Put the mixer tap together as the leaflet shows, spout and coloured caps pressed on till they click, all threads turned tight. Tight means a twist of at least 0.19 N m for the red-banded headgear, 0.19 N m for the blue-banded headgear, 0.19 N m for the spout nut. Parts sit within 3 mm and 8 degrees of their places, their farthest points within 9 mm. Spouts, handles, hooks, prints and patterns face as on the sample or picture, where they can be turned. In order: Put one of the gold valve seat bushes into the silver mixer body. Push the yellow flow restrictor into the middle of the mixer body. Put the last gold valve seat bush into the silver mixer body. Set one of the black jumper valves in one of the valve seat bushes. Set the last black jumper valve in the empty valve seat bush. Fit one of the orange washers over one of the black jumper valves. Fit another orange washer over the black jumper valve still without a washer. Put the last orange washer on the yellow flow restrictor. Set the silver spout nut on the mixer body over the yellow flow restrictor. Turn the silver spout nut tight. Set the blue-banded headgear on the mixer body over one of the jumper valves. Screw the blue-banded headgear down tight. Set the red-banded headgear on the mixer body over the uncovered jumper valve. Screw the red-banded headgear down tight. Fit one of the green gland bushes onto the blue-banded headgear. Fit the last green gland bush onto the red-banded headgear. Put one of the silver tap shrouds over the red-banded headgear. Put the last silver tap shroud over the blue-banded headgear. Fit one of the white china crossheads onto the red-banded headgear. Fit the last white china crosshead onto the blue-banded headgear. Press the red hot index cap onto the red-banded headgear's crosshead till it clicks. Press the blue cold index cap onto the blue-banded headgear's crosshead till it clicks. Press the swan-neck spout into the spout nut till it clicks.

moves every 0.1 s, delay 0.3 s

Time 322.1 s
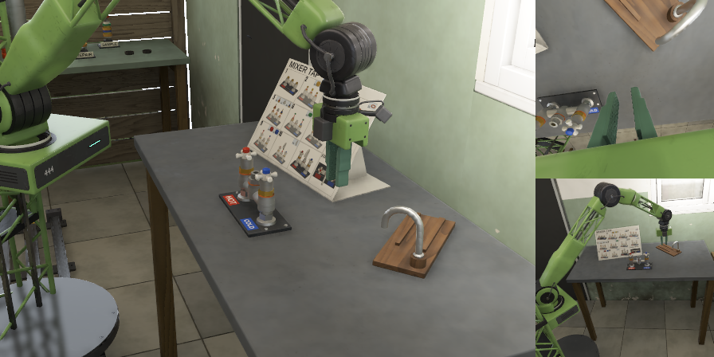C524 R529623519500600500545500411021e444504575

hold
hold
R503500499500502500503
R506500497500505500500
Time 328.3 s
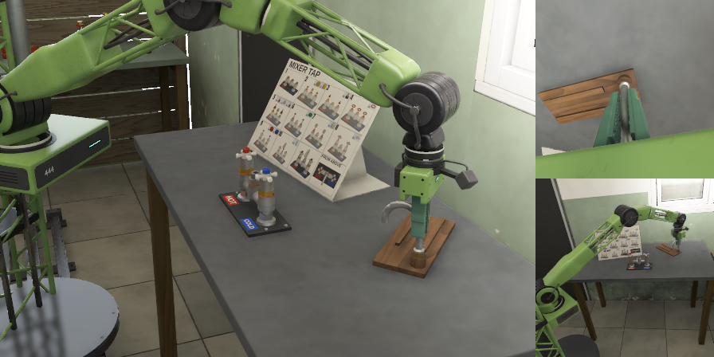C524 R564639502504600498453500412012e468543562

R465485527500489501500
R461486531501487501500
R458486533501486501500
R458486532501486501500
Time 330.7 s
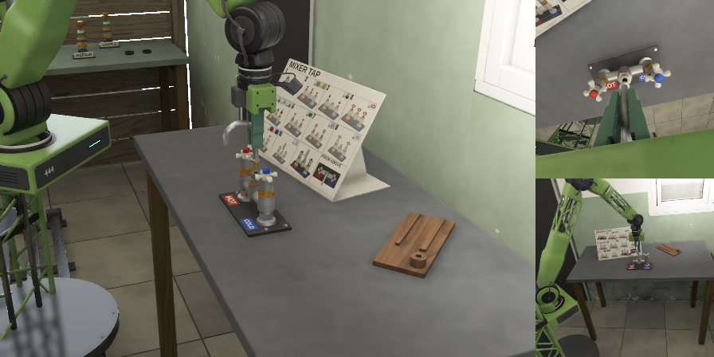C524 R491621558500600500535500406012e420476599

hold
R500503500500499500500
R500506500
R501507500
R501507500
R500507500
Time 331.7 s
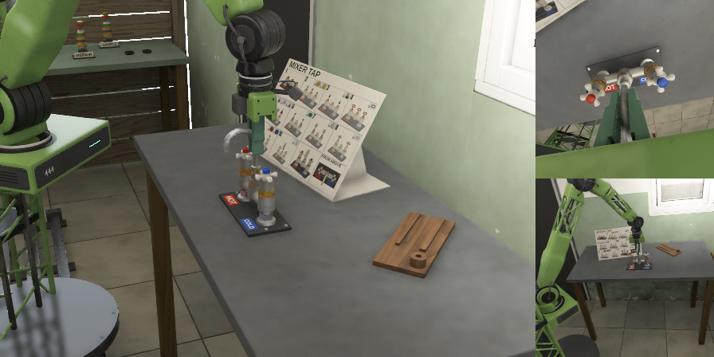C524 R491625558500600500536500407012e422477597

hold
hold
R500503500
R500508500
R500510500
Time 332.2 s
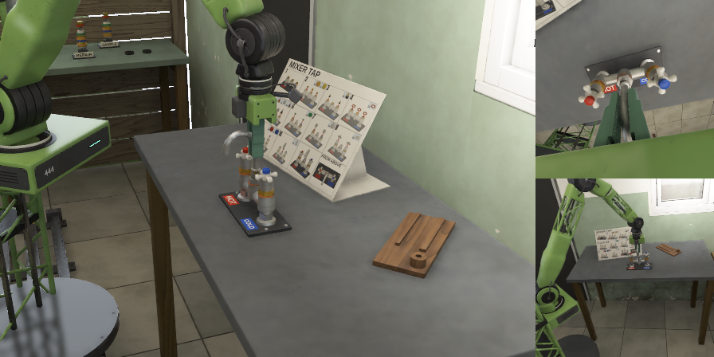C524 R491626558500600500536500407012e423478597

R500511500
R500513500
R500514500
hold
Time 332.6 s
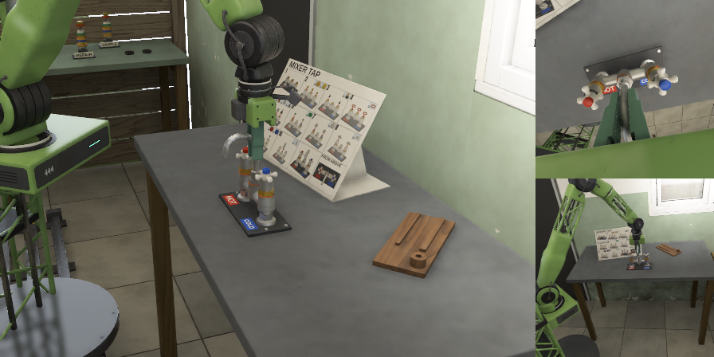C524 R491627558500600500536500407012e423478596

hold
hold
R500509500
R500506500
R500502500
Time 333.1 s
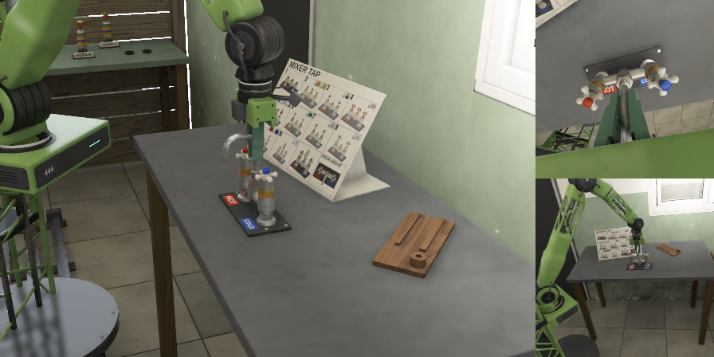C524 R491627558500600500536500407012e424479596

R500498500
hold
R500497500
hold
hold
R500498500
R500499500500500500510
R500500500500500500507
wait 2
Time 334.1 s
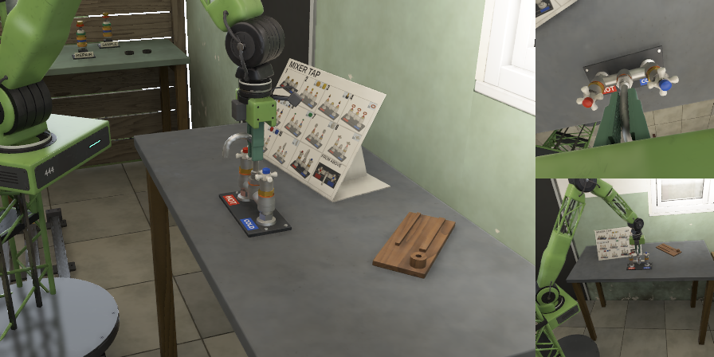C524 R491627558500600500536500407012e423478596

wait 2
R500494500
R500487500500500500540
R500476501500500500540
R501468501500500500540
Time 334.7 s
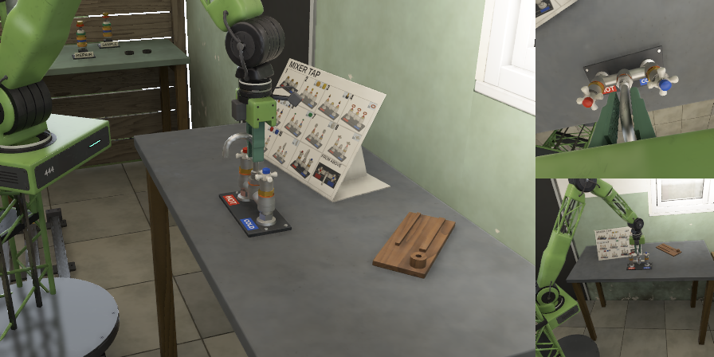C524 R491627558500600500536500407019e423478596

R503460501500500500540
R507456502500500500540
R511462504500500500540
R514470505500500500534
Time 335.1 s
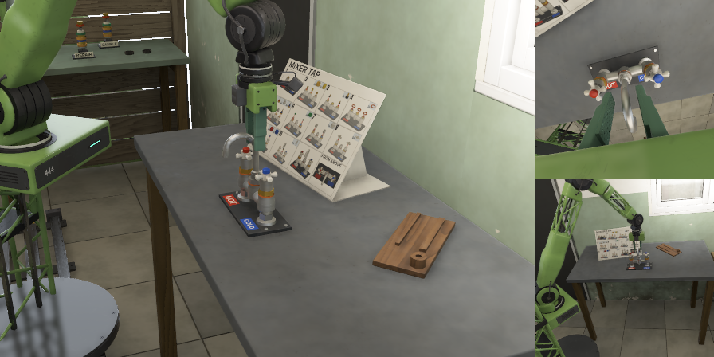C524 R491618558500600500536500407042e418475599

R512480504
R508487504
R505492502
R503496501
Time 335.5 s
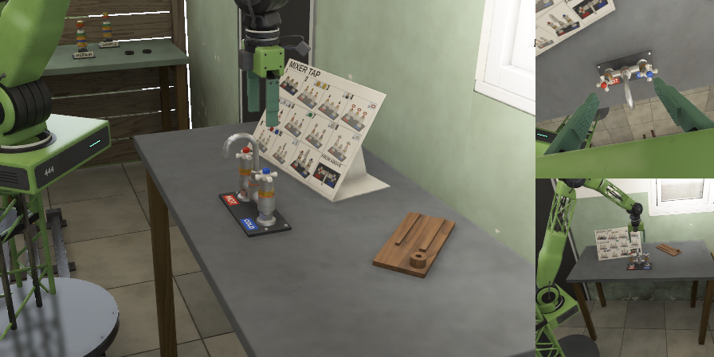C524 R495602560500600500536500407099e413470604

hold
hold
hold
hold
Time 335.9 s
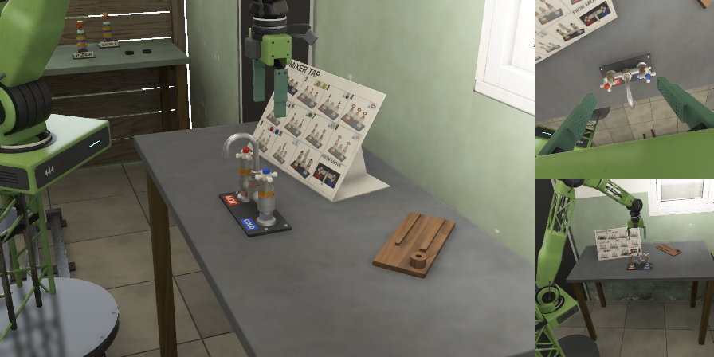C524 R498598561500600500536500407104e413470606

hold
hold
hold
hold
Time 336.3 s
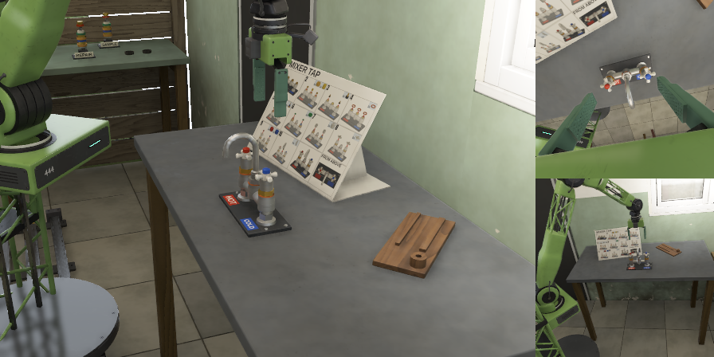C524 R498597561500600500536500407104e413470606

hold
hold
hold
hold
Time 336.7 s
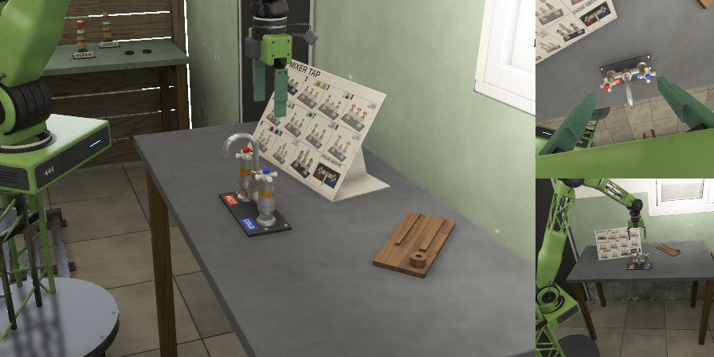C524 R498598561500600500536500407104e413470606

done
